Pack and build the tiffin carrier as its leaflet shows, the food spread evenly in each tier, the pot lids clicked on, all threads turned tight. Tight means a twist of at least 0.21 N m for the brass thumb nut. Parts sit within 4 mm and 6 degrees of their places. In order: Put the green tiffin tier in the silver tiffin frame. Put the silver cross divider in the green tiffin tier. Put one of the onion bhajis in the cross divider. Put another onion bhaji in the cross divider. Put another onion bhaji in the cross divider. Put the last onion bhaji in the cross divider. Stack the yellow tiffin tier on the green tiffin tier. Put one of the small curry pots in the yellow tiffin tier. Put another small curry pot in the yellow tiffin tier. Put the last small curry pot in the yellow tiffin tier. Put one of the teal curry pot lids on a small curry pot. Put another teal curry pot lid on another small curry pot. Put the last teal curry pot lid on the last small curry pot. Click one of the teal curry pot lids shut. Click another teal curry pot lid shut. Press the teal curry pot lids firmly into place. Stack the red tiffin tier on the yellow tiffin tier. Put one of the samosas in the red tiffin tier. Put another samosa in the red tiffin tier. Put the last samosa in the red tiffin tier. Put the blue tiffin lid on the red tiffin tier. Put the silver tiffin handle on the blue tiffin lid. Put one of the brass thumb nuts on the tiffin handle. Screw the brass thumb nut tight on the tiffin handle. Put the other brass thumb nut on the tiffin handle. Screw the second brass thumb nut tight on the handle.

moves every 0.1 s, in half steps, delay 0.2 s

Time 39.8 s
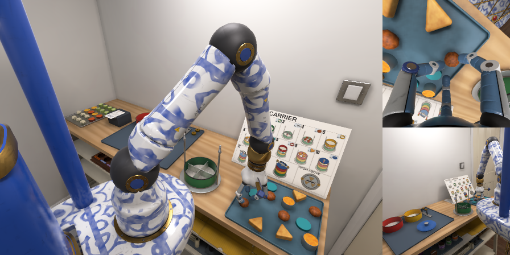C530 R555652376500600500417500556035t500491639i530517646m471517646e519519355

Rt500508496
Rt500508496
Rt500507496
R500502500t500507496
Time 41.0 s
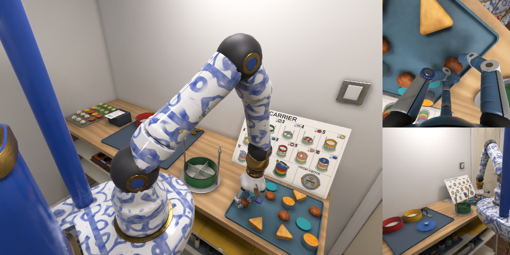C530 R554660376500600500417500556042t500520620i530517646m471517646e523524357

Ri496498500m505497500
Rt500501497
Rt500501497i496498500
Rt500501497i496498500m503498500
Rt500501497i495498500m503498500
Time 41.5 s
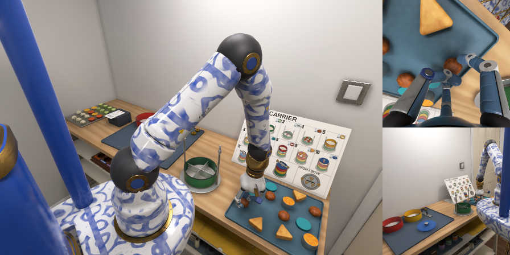C530 R554660376500600500417500556038t500521616i527515646m475515647e523524357

Rt500501497i496498501m505497500
Rt500501497i496498501m506498500
Ri495498500m507498499
Rt500501500i493498499m508499498
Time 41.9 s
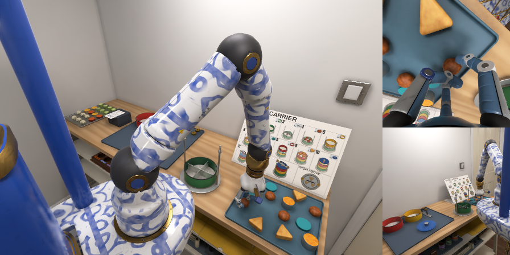C530 R554660376500600500417500556037t500522612i525514647m475513647e523523357

Ri491498497
Rt500500502i492499498m507501498
hold
hold
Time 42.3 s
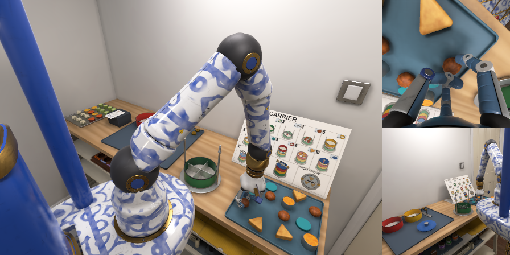C530 R554659376500600500417500556036t500523612i524513648m476513648e523523357

Rt500500503i504503500m496502500
Rt500500503i505503500m495502500
Rm495502500
Rt500500499i503502500m496502500
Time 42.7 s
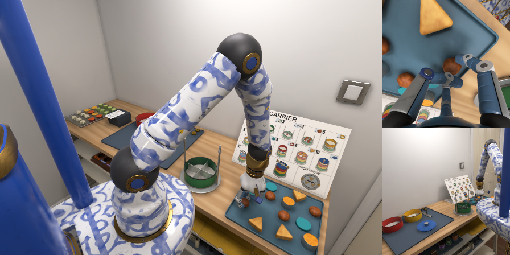C530 R554660376500600500417500556040t500523615i527515648m474515647e523523357

Ri500500499m499501500
Rt500500499i499500499m501500499
Rt500500501
Rt500500502
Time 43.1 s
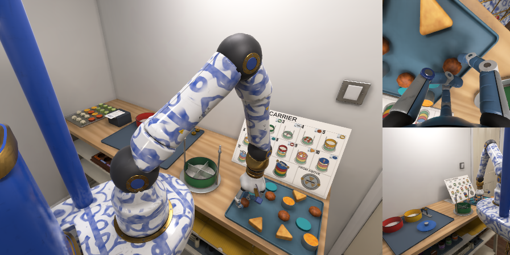C530 R554660376500600500417500556043t500523614i528516647m471516647e523524357

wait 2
Rt500500499
Rt500500498
Rt500500499
R500502500
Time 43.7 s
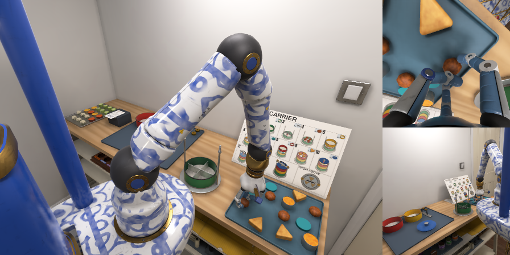C530 R554660376500600500417500556042t500523616i528516647m472516647e523524357

R500504500t500500502
hold
Rt500500501
Rt500500499
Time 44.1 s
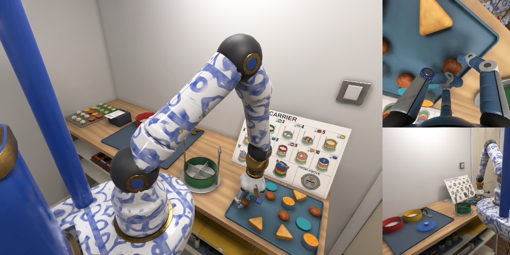C530 R554660376500600500417500556042t500523615i528516647m472516647e524524357

Rt500500498
Rt500500499i495497500m505497500
hold
Rt500500501
Ri496498499m504498499
